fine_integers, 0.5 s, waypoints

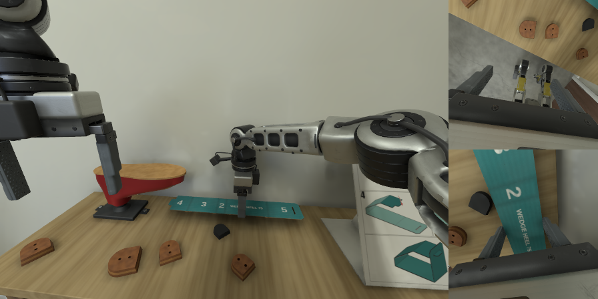R 573 -109 43, 0 0 -100, 98 -21 0, 71. L 363 179 248, 0 0 -100, 0 -100 0, 110. Base. Camera 134 -10 372, 94 -10 -33, -10 -99 0
57314,-10881,4310,-24452,-19716,3,7086,36301,17942,24808,31410,1,-40,11000,0,0,0

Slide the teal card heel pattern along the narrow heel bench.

57235,-10862,4467,-24457,-19751,-22,6686,36151,17938,24883,31411,-1,4,11000,-12089,45,-154
